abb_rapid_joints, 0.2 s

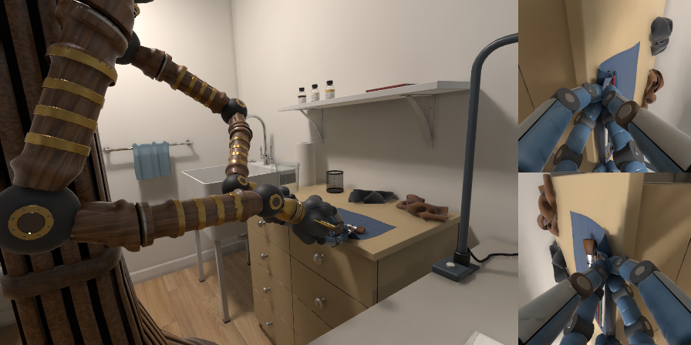R joints -12 -31 10 117 -2 -27 -127, 544 -271 173, 86 -1 -51, -36 71 -61, 0, tips 0 -6 182, 13 3 182, 2 12 181, -12 1 184. L joints 1 62 -133 100 0 -96 -3, 547 -99 171, 86 -3 -51, 39 69 61, 2, tips 0 9 183, 12 -2 182, 3 -13 180, -9 -2 183. Torso joints 464. Base. Camera 0 -781 494, 48 86 -18, 86 -50 -7
T_ROB_R: MoveAbsJ [-12.2,-30.8,9.9,116.9,-2.0,-27.2,-127.0], vmax, fine, tool0;
T_ROB_R: g_MoveTo 0.0;
T_ROB_R: Set_thumb [0.0,-5.7,181.8];
T_ROB_R: Set_index [13.3,3.0,182.5];
T_ROB_R: Set_middle [1.9,11.9,181.1];
T_ROB_R: Set_ring [-11.7,1.0,184.4];
T_ROB_L: MoveAbsJ [0.5,61.6,-133.3,99.6,-0.2,-96.4,-3.3], vmax, fine, tool0;
T_ROB_L: g_MoveTo 1.9;
T_ROB_L: Set_thumb [0.0,8.7,183.0];
T_ROB_L: Set_index [11.8,-1.9,181.6];
T_ROB_L: Set_middle [3.0,-12.8,179.6];
T_ROB_L: Set_ring [-8.9,-1.9,183.1];
Set_torso [463.6];
Set_base [0.0,0.0,0.0];

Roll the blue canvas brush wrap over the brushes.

T_ROB_R: MoveAbsJ [-12.6,-30.3,10.6,117.8,0.4,-30.3,-129.1], vmax, fine, tool0;
T_ROB_R: Set_thumb [0.0,9.5,174.0];
T_ROB_R: Set_index [-9.9,0.5,168.8];
T_ROB_R: Set_middle [-0.3,-8.1,169.1];
T_ROB_R: Set_ring [14.4,0.4,170.5];
T_ROB_L: MoveAbsJ [1.6,62.7,-132.9,101.1,1.1,-94.9,-4.1], vmax, fine, tool0;
T_ROB_L: g_MoveTo 0.0;
T_ROB_L: Set_thumb [0.0,-10.3,173.5];
T_ROB_L: Set_index [-9.7,0.1,168.7];
T_ROB_L: Set_middle [0.0,4.2,169.6];
T_ROB_L: Set_ring [14.3,-0.2,170.7];
Set_torso [462.4];
Set_base [0.2,-0.1,0.0];
